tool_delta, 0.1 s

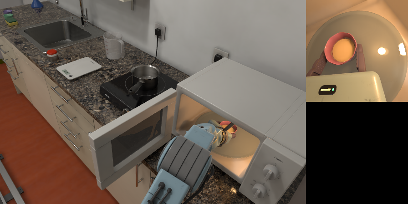R 350 681 649, 75 45 49, 55 0 -84, 72. Base. Camera 751, 3 63 78, 100 -5 0

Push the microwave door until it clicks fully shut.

R500500499500500500500
